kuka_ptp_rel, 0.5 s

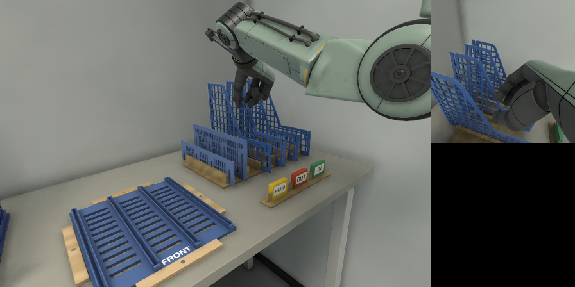R joints 1 18 94 -39 -82 91, 704 -137 210, 47 -4 -88, 4 -100 6, 21, tips 20 36 149, 31 76 150, 8 76 150, -13 48 80. Torso joints 715. Camera 134 346 325, 80 -52 -31, -56 -83 -5

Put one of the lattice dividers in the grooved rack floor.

PTP_REL {A1 0.00, A2 0.15, A3 0.51, A4 0.05, A5 -0.50, A6 -0.41}
GRIP(21.2)
SET_torso({t1 -40.9})
